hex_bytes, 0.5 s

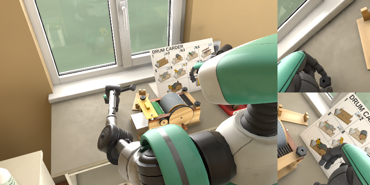R 284 642 949, 0 100 -1, -70 1 72, 36, tips 15 22 125, 24 72 125, 6 73 125, -10 40 66, -21 39 60. L -168 769 910, -1 100 -1, 31 -1 -95, 11, tips 15 -29 124, 15 -66 125, 6 -45 63, -10 -43 56, -22 -41 51. Base. Camera 1655, -3 59 80, 100 5 0

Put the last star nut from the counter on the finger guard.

8008008008008008009FD8008008008008008008008008008008008008008008009E4B6A5477F87FB912FFF800800800800800800800800800800800800800800800800800800
